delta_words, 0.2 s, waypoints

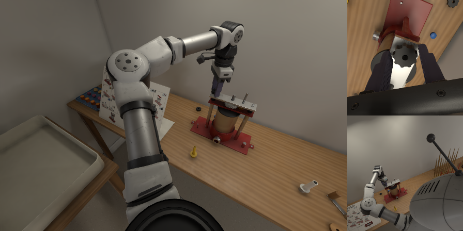R 185 360 517, -1 100 -1, -5 1 100, 39. Base. Camera 615, 0 71 71, 100 0 0

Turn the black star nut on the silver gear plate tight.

R ccw 11 close 39 B500500500
